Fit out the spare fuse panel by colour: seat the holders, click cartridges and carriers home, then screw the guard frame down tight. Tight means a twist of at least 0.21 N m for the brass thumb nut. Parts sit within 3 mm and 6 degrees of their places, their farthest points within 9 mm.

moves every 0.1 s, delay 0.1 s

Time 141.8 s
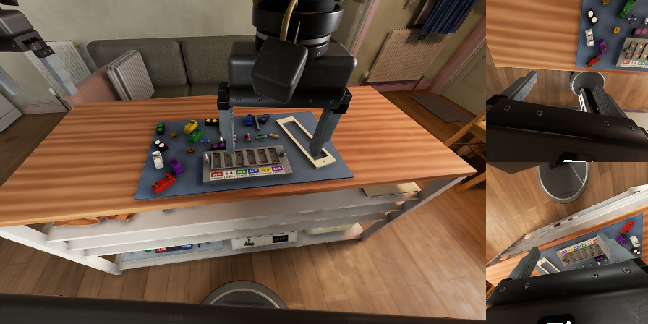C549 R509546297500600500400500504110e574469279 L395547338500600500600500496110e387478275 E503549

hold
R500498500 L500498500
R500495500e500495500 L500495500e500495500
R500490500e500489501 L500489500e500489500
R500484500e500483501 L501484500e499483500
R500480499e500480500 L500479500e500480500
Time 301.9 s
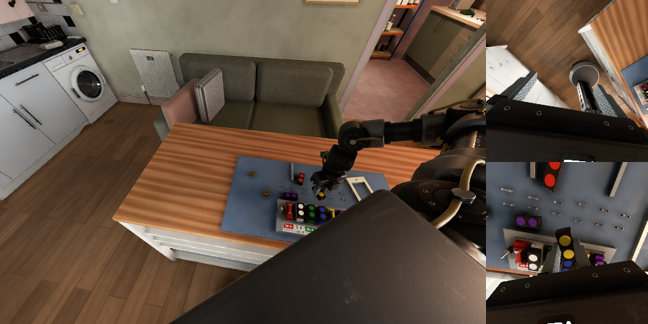C550 R578662344500600500597500523025e626560328 L355546269500600500587500548110e380478211 E471550

R516496468500519500500
R516497468500519500500
R515499470500518500500
R514501473499516500500
R510504481499510500500
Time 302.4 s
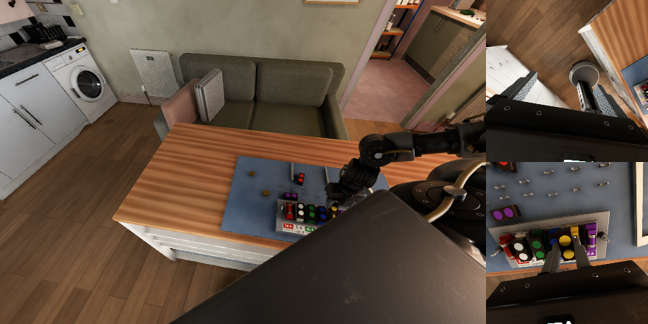C550 R586661329500600500600500490025e634556317 L355546269500600500587500548110e380478211 E471550

R505506489
R502505496
R501502499500500500500
hold
hold
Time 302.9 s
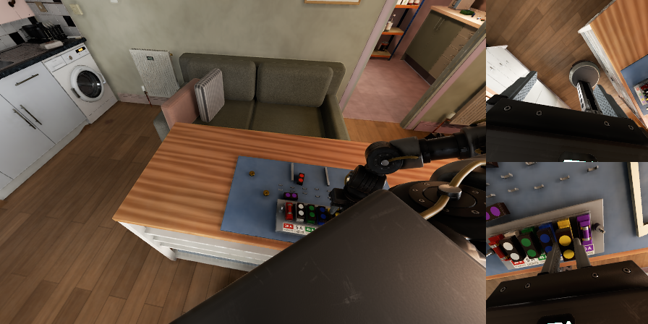C550 R589663324500600500599500484025e636554314 L355546269500600500587500548110e380478211 E471550

hold
R500505500
R500511501
R500512501
R500510501
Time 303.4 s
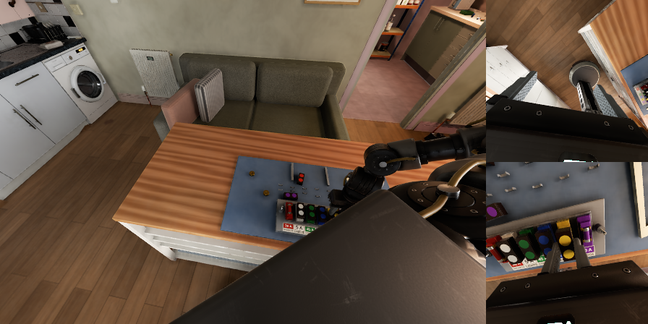C550 R589665324500600500599500484025e635555315 L355546269500600500587500548110e380478211 E471550

R499509500
R500509499
R500509499
R500510499
R500511499
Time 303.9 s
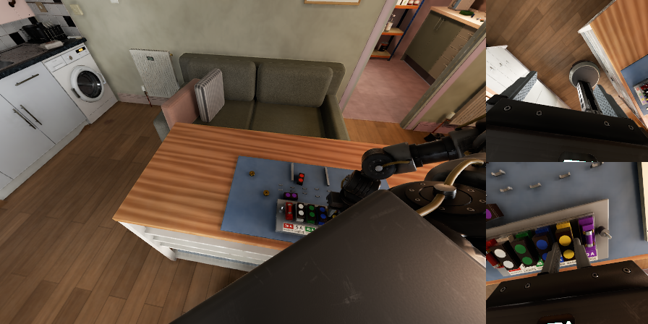C550 R589669325500600500599500484025e634557317 L355546269500600500587500548110e380478211 E471550

R500513500
R501513500
hold
hold
R501505499
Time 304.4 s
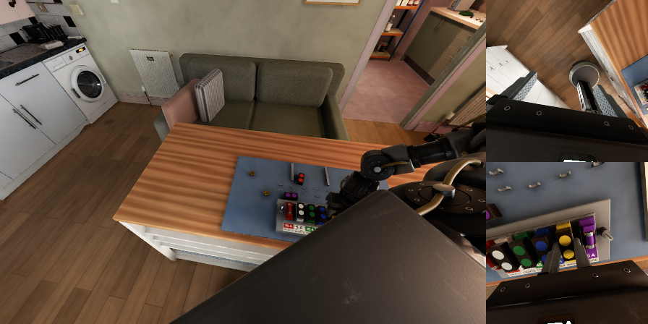C550 R589670325500600500599500484025e634558318 L355546269500600500587500548110e381478212 E471550

R501502499500500500510
R501501499500500500507
hold
hold
R499497500
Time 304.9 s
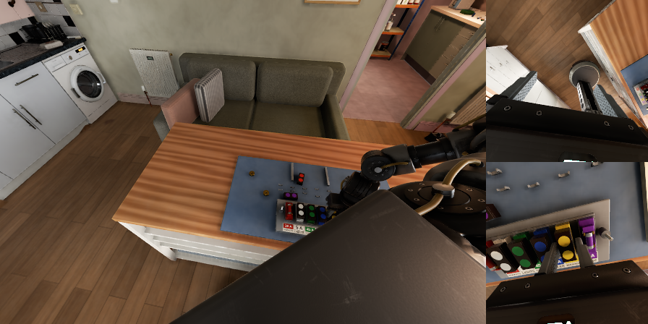C550 R588671324500600500599500484032e634558317 L355546269500600500587500548110e380478211 E471550

R499489500
R499479501
R494467505
R486462511500499500540
R473476521500498500540
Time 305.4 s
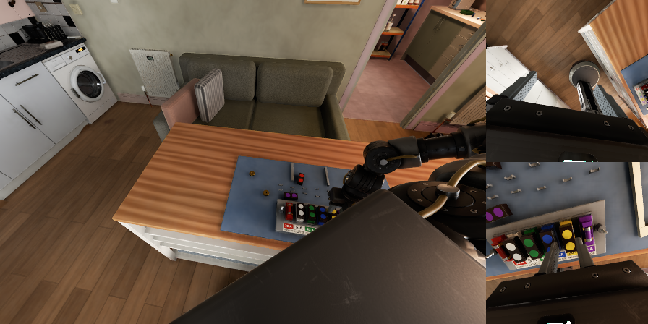C550 R587660326500600501599500484032e635555315 L355546269500600500587500548110e380478211 E471550

R461496530499497500540
R455511535499497500540e461522549
R456517535500497499527e458519548
R458517534500497500500
R460517530500498500500
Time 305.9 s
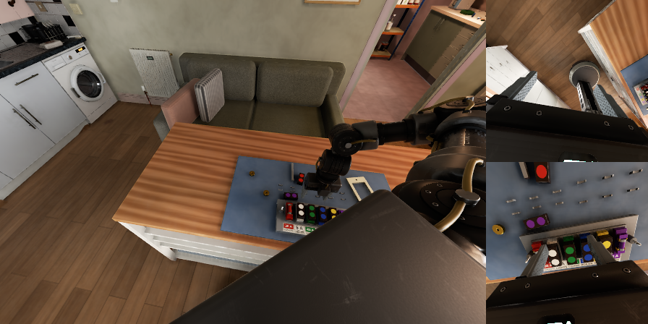C550 R565662342500600500599500489075e618563335 L355546269500600500587500548110e380478210 E471550

R466516525501498500500
R474516519
R483514512500499500500
R491510506
R497505502
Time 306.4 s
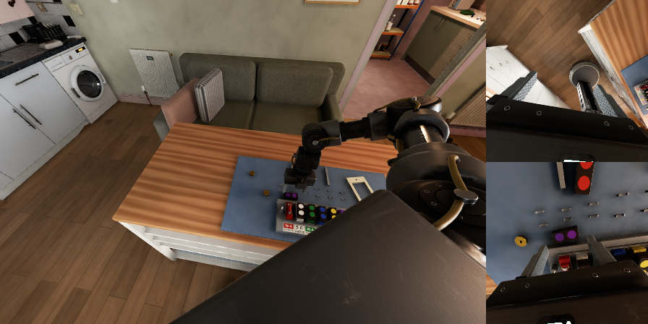C550 R553669351501600500600499492075e606569344 L355546269500600500587500548110e381478211 E471550

R500502500
hold
hold
hold
hold
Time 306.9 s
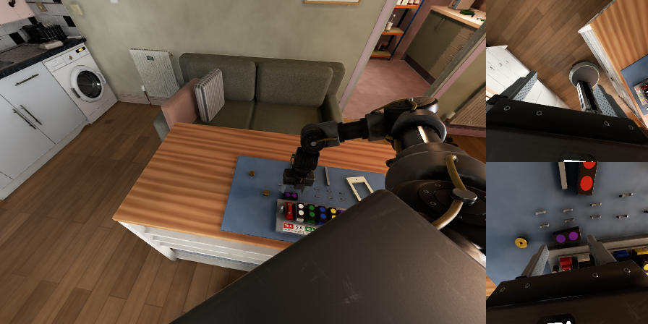C550 R553670352500600500600500492075e605570345 L355546269500600500587500548110e380478211 E471550

R500508500
R500516500
R501521500
R500521500
R500517500
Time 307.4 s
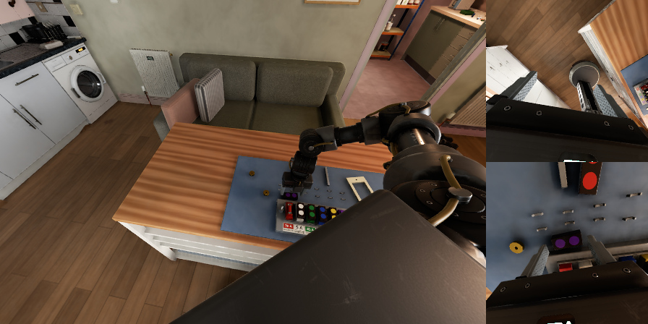C550 R553677352500600500600500492075e603574345 L355546269500600500587500548110e380478211 E471550

R500511500
hold
hold
hold
R500500500500500500460
R500500500500500500460
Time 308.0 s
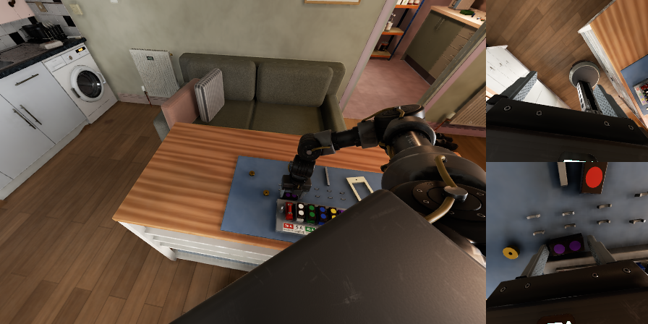C550 R553680352500600500600500492075e602575345 L355546269500600500587500548110e380478211 E471550

R500500500500500500460
R500500500500500500460
R500500500500500500490
R500500500500500500490
R500500500500500500490
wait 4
R500491500
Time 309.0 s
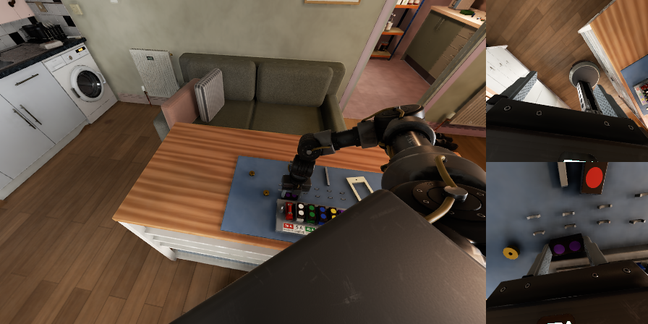C550 R553680352500600500600500492059e602575345 L355546269500600500587500548110e380478211 E471550

R501480499
R502472499500499500500
R503469498500497500500e509481499
R507472496500491500500
R510477493500485500500
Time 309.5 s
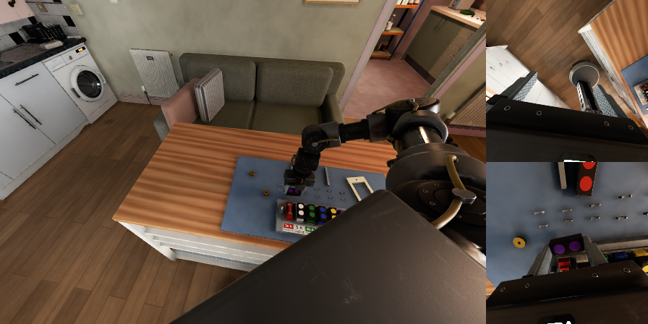C550 R554667351500600500600500497059e607568344 L355546269500600500587500548110e380478211 E471550

R514484490500482500500
R517488489500481500500
R519492488500481500500
R520495487499481500500
R520497487499481500500
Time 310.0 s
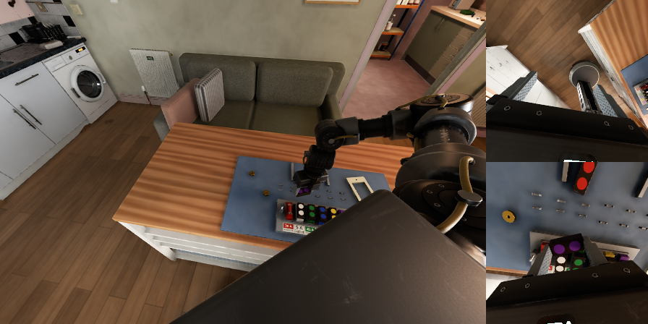C550 R562662346500600500596500527059e614564339 L355546269500600500587500548110e380478211 E471550

R521498487500482500500
R521499487500482500500
R521499487500481500500
R520499487500481500500
R521499487500482500500
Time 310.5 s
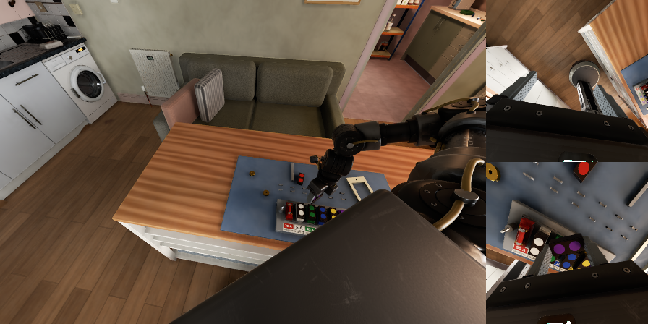C550 R572661339500600500582500557059e623561330 L355546269500600500587500548110e380478211 E471550

R521499486500482500500
R520499486500481500500
R520498487500481500500
R521498487500481500500
R521499487500481500500
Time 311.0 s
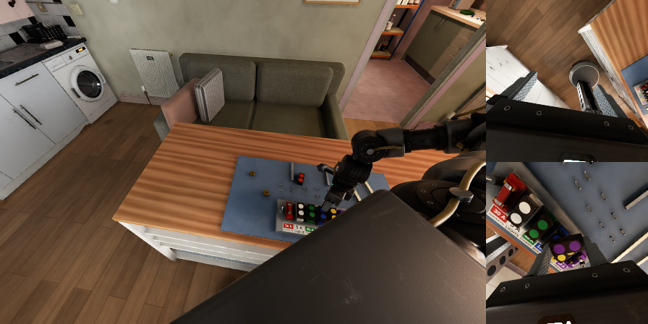C550 R584660332500600500556500583059e633556318 L355546269500600500587500548110e380478211 E471550

R521499487500481500500
R521499487500481500500
R521499487500482500500
R520501487500482500500e511492478
R519503488500483500500
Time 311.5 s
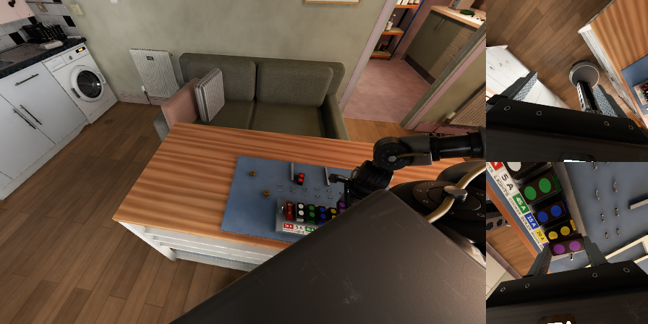C550 R595660325500600500526500597059e639551308 L355546269500600500587500548110e380478211 E471550

R514506491500489500500
R508507495
R503505498
hold
hold
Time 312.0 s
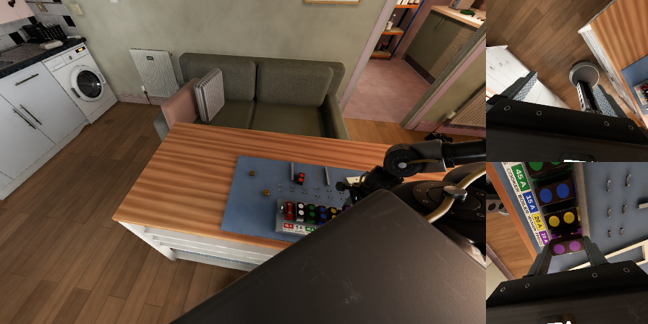C550 R599662323500600500516500599059e641550305 L355545269500600500587500548110e381477211 E471550

hold
hold
R500505500
R500510500
R500511500
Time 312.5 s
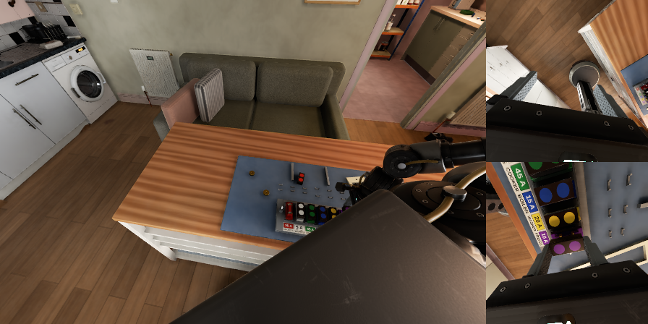C550 R599663323500600500516500599059e640550305 L355545269500600500587500548110e381478211 E471550

R499510500
R499509500
R500508500
R500509499
R500510499
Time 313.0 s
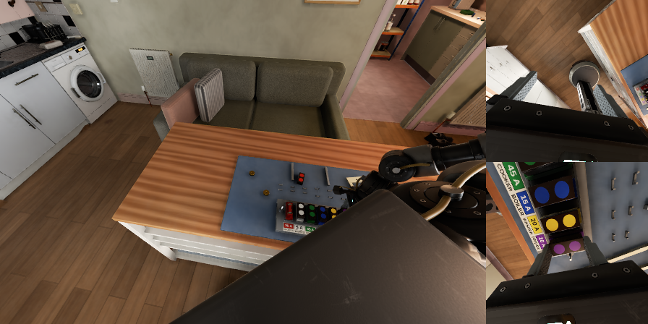C550 R599668323500600500516500599059e639552309 L355545269500600500587500548110e381478211 E471550

R500511499
R501512499
R501510499
R501509499
hold
hold
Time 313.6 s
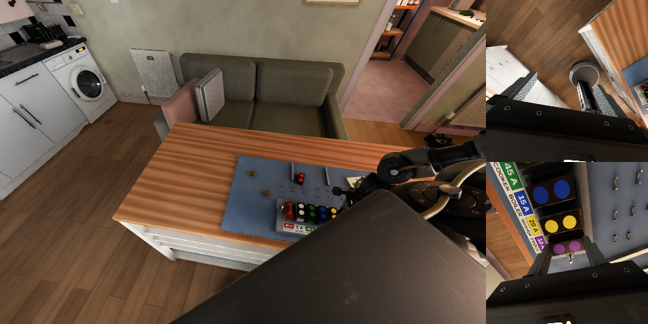C550 R599670324500600501516499599059e639553310 L355546269500600500587500548110e381478212 E471550

R501505499
R501502499499500500510
R501501499499500500507
hold
R500500500
R499497500
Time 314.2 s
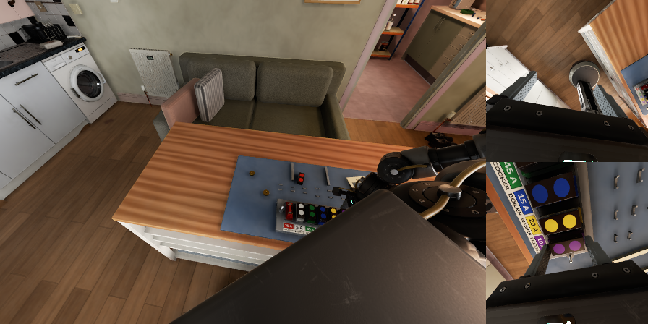C550 R599670323500600500516500599066e638553310 L355545269500600500587500548110e380477211 E471550

R499489500
R499481501
R498475505
R495473508500502500474
R493479512500508500500
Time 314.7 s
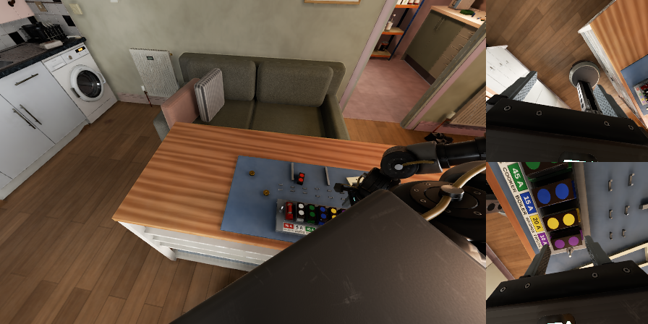C550 R598663324500600500516500599066e640550306 L355545269500600500587500548110e381477211 E471550

R491486516500515500500
R490494518500519500500
R489499519500519500500
R489502520500519500500
R489503519500519500500
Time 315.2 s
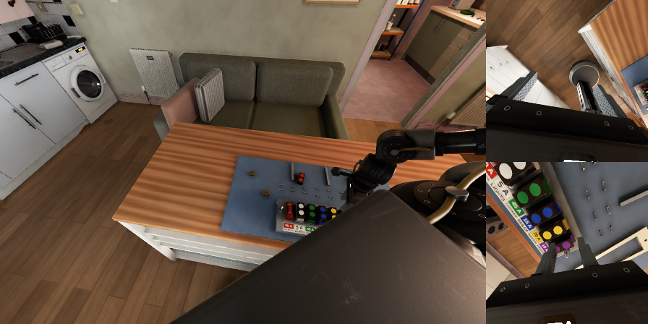C550 R593657332500600500543500590040e638552311 L355545269500600500587500548110e381477211 E471550

R490504518500519500500
R490504519500519500500
R489504519500519500500
R489504519500519500500
R490505519500519500500
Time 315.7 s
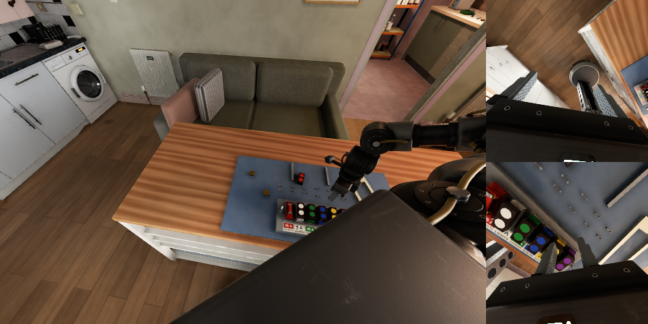C550 R588658341500600500568500573040e634555318 L355545269500600500587500548110e381477211 E471550

R489505519500519500500
R489504518500518500500e487504518
R490504518501518500500
R490503519501519499500
R490504518500519499500
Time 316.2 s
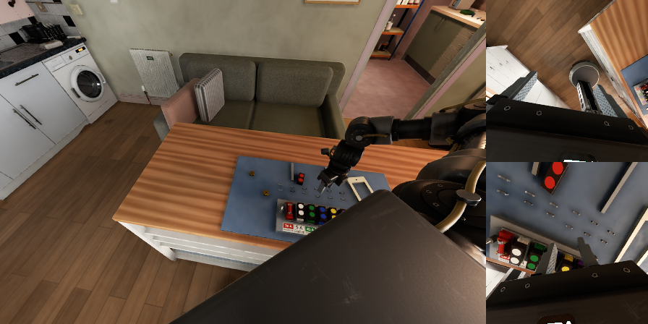C550 R583661352500600500590500543040e626559327 L355546269500600500587500548110e380478211 E471550

R489504519500519500500
R490505519500519500500
R489504519500519500500
R489504519500519500500
R489504519500519500500
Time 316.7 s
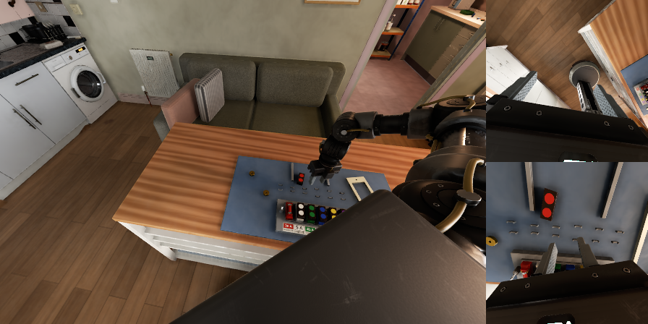C550 R578663360500600500599500514040e621562333 L355546269500600500587500548110e380478211 E471550

R489504519500519500500
R490504519501518500500
R490505519501519500500
R490507518500519500500
R491508516500517500500
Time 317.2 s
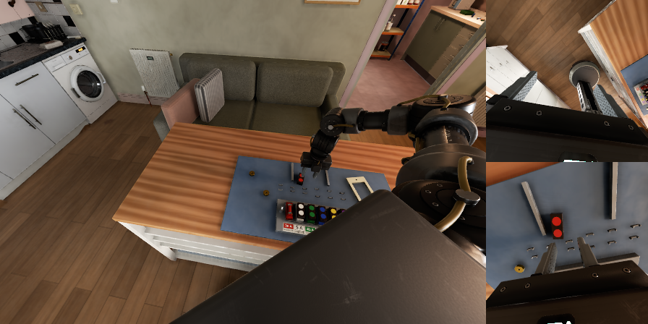C550 R572666371500600500597500476040e612566340 L355546269500600500587500548110e380478211 E471550

R494509512500510500500
R496508507
R498505503
hold
hold
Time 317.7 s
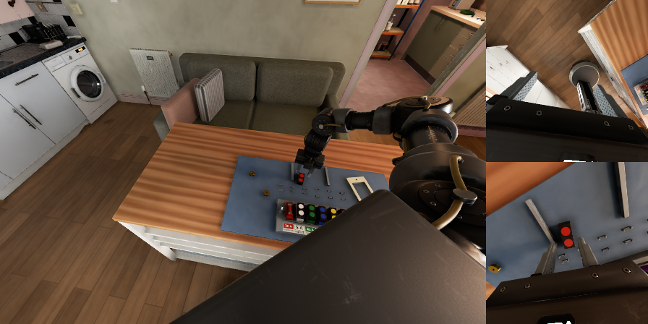C550 R569670376500600500594500465040e608568343 L355546269500600500587500548110e380478211 E471550

hold
R501508500500501500496
R500517500
R500522500e492508504
R500521501
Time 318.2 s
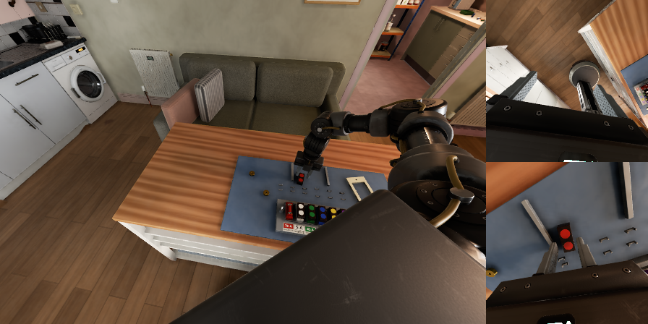C550 R569675376500600500593500464036e607570343 L355546269500600500587500548110e380478211 E471550

R500516500
R500511499
hold
hold
R500500500
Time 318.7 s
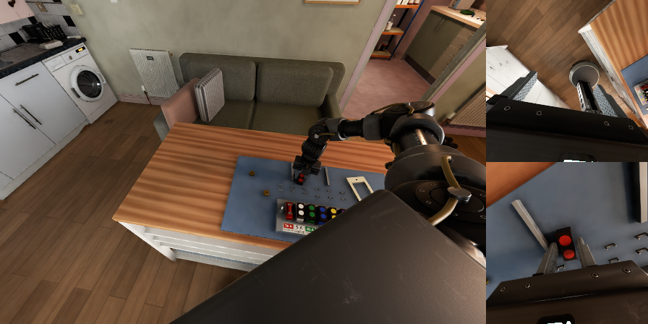C550 R569680376500600500593500464036e605572344 L355546269500600500587500548110e380478211 E471550

R500500500501500500464
hold
hold
hold
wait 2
R500491500
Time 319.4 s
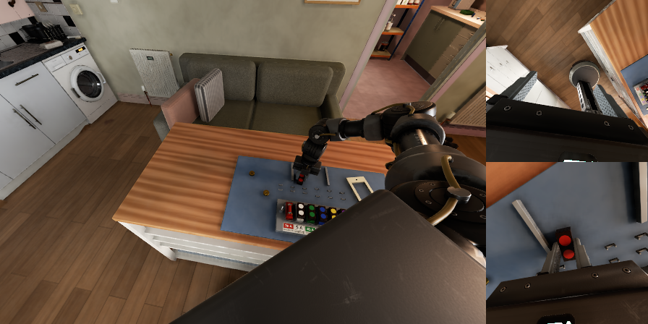C550 R569680376500600501593500464025e605572344 L355546269500600500587500548110e380478211 E471550

R499481499
R497470494500499500500
R494464486499498500500
R487468474499496500500
R481477464499495500500
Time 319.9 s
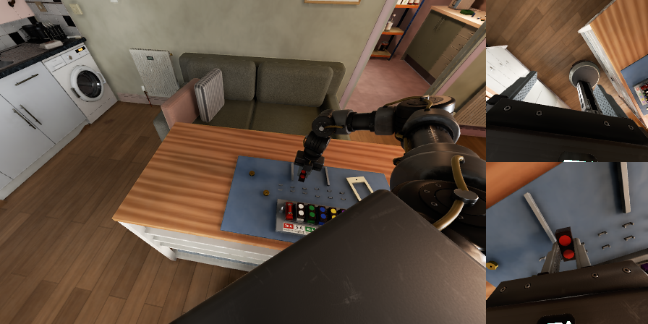C550 R567668372500600500594501466025e609567342 L355546269500600500587500548110e380478211 E471550

R478487458500494499500
R477492456500494500500
R477494454499494500500
R477495454499494500500e490503507
R478495457499494500500e486503510
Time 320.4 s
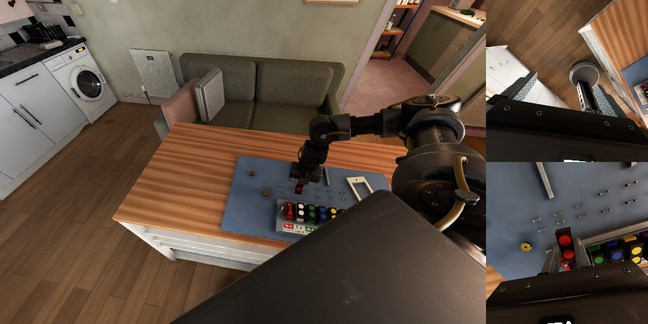C550 R555661348500600500597500477025e609566342 L355546269500600500587500548110e380478211 E471550

R479496459500494500500
R482499466500495500500
R486502473
R492505483499498500500
R496506491
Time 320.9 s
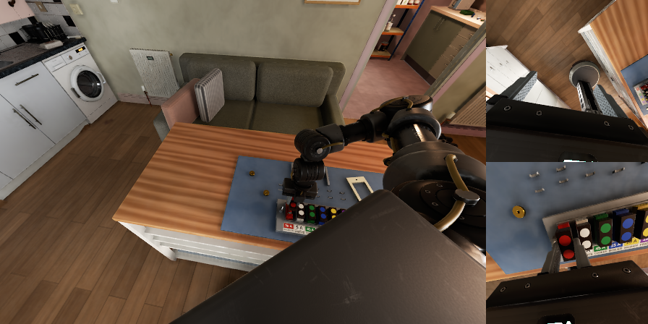C550 R547661332500600500599500484025e601570347 L355546269500600500587500548110e381478211 E471550

hold
hold
hold
R500506500
R500511500
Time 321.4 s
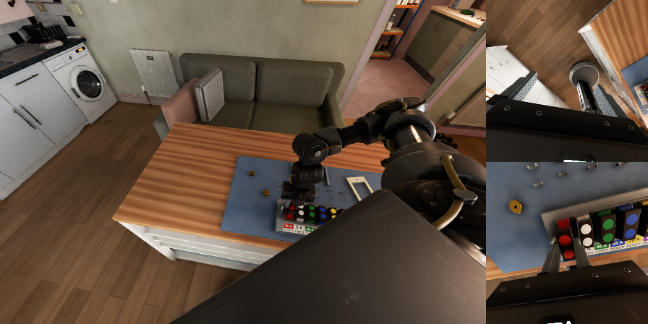C550 R547662331500600500599500484025e601571347 L355546269500600500587500548110e380478211 E471550

R500512500
R500510501
R500509500
R500509499
R500509499
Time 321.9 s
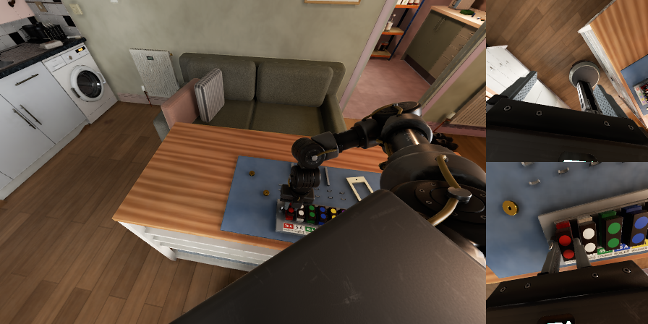C550 R547668331500600500599500484025e600575346 L355546269500600500587500548110e380478211 E471550

R500510499
R500511499
R500513499
R501510499
hold
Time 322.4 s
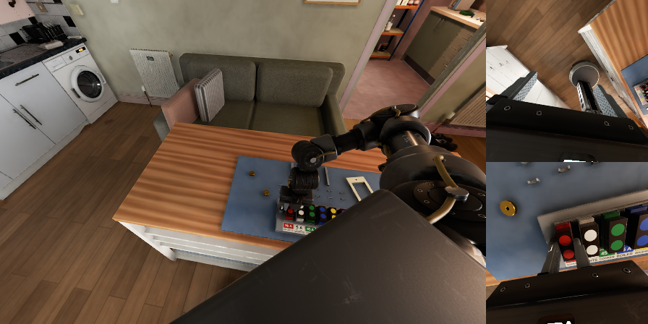C550 R547670332500600501599500484025e600576347 L355546269500600500587500548110e380478212 E471550

hold
hold
R501506500
R501502500499500500510
R501501500499500500507
hold
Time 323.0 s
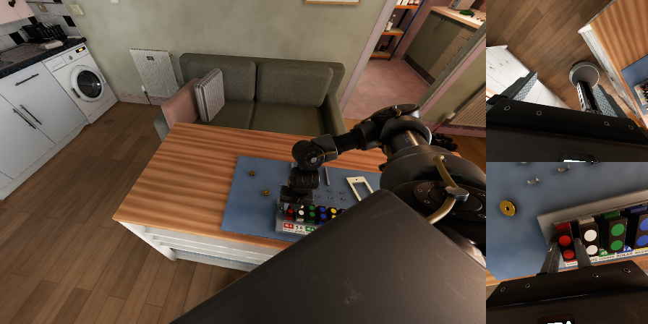C550 R547670331500600500599500484035e601576346 L355546269500600500587500548110e380478211 E471550

hold
R500498499
R500489499
R501478500
R507465501e509475501
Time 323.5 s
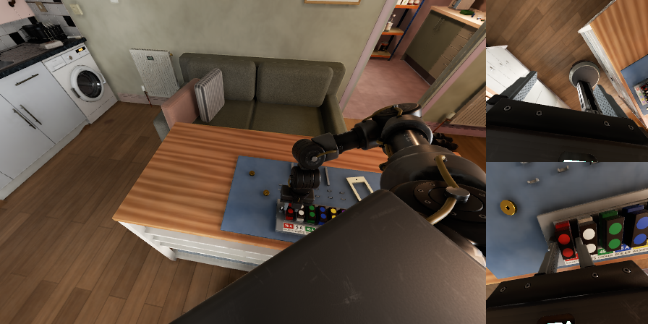C550 R547666331500600500599500484032e601574346 L355545269500600500587500548110e380478211 E471550

R518460502500499500540e518466495
R534470503500497500540e536467481
R549488503500496500540
R557501504500496500540
R559506505500496500540
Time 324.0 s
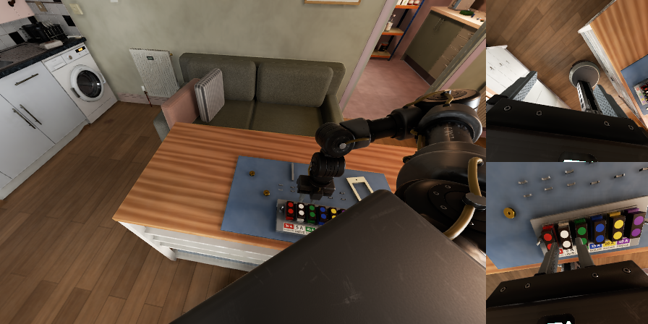C550 R562654333500600500599500488033e615562339 L355546269500600500587500548110e381478211 E471550

R558508506500495500540
R557508506500495500540
R556507505500495500536
R557507505500495499500
R557508505501495499500
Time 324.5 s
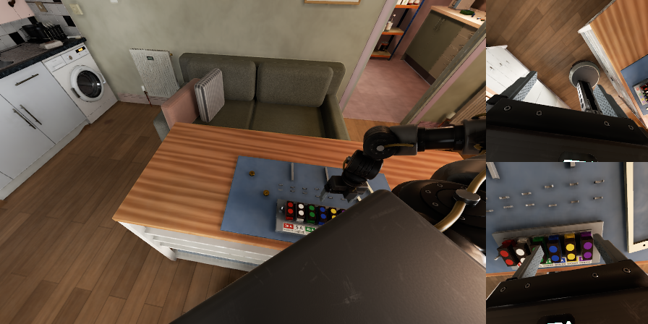C550 R592658336500600500600500496103e636554315 L355546269500600500587500548110e380478211 E471550

R557509506501496500500e515490470
R557508506500496500500e512492474
R556507506500495500500e508495481
R556507505500495500500
R554508504500496500500
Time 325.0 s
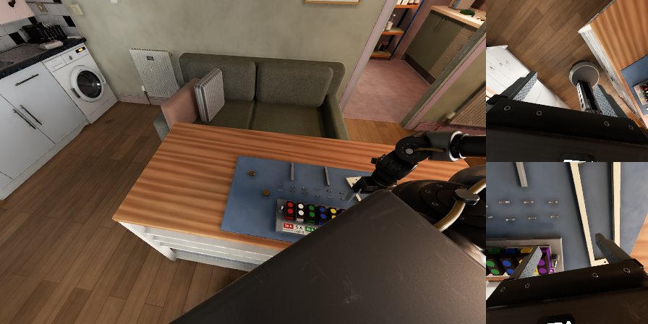C550 R624663339499600500600501505104e642549300 L355546269500600500587500548110e380478211 E471550

R545509504500497499500
R536510504501497499500
R522510503
R512509501
hold
